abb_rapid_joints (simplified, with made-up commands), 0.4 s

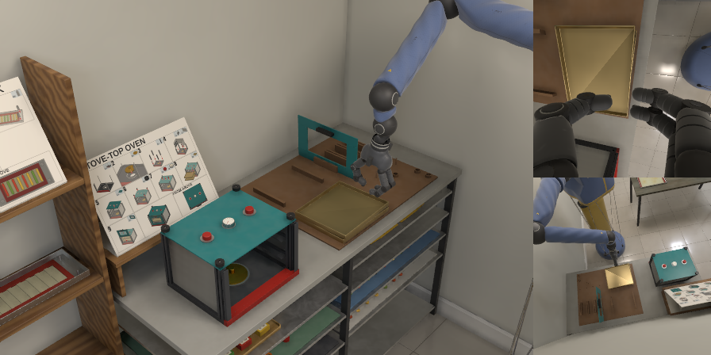R joints 97 47 -124 114 -62 -17 5, 680 -317 172, 14 -9 -99, -85 50 -17, 28, tips 0 -26 159, 15 24 160, -15 24 160. Torso joints 901. Base. Camera 594 1622 1440, 19 -82 -54, -98 -21 -2
MoveAbsJ [97.2,46.8,-124.5,114.4,-62.4,-16.9,5.1], v10, fine, tool0;
g_MoveTo 27.7;
Set_thumb [0.0,-26.3,158.9];
Set_index [15.2,24.0,160.3];
Set_middle [-15.2,23.8,160.3];
Set_torso [901.4];
Set_base [0.0,0.0,0.0];

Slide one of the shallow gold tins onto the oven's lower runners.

MoveAbsJ [88.0,46.1,-122.9,109.5,-57.8,-22.3,0.8], v300, fine, tool0;
g_MoveTo 22.0;
Set_thumb [0.0,-23.0,157.0];
Set_index [15.2,18.8,158.8];
Set_middle [-15.2,18.6,158.9];
Set_torso [902.5];
Set_base [0.0,-0.1,0.0];
